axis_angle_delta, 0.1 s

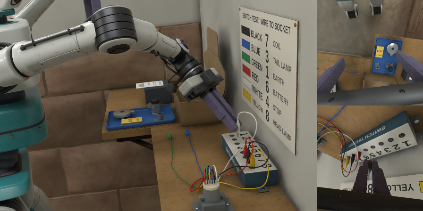R 604 -360 111, 34 -59 -73, 87 49 1, 11. L 342 26 351, 0 0 -100, 0 100 0, 128. Camera 135 -1183 507, 29 90 -33, 94 -34 -10

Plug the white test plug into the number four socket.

right position: 0.3 0.0 -2.0; rotation: -0.79 -0.30 0.53 1.9; gripper: 0.0
left position: 0.0 0.0 0.0
